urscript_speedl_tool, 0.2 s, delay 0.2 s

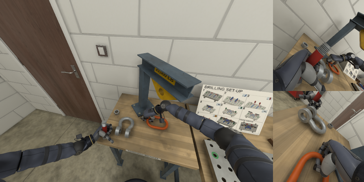R 87 651 403, 0 100 0, -97 0 23, 5, tips 18 32 105, 20 60 107, 6 44 71, -10 40 64, -21 39 58. L -143 587 302, 99 11 5, 5 0 -100, 42, tips 10 30 114, 19 -30 90, 5 -24 72, -8 -25 73, -17 -23 74. Base. Camera 646, 0 64 77, 100 0 0

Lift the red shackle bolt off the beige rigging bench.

speedl(in_tool([0.000, 0.000, 0.000, 0.00, 0.00, 0.00]), a=5) # right
rq_move(255) # right
set_thumb([0.005, 0.008, -0.001]) # right
set_index([0.000, 0.000, 0.000]) # right
set_middle([0.000, 0.000, -0.005]) # right
set_ring([0.000, 0.000, -0.007]) # right
set_little([0.003, 0.000, -0.008]) # right
speedl(in_tool([0.004, 0.000, -0.001, 0.00, 0.00, 0.00]), a=5) # left
rq_move(155) # left
set_thumb([-0.027, -0.005, 0.000]) # left
set_index([0.000, 0.000, -0.012]) # left
set_middle([0.000, 0.000, 0.000]) # left
set_ring([0.001, -0.006, -0.009]) # left
set_little([-0.006, 0.004, -0.010]) # left
set_base([0.000, 0.000, 0.00])
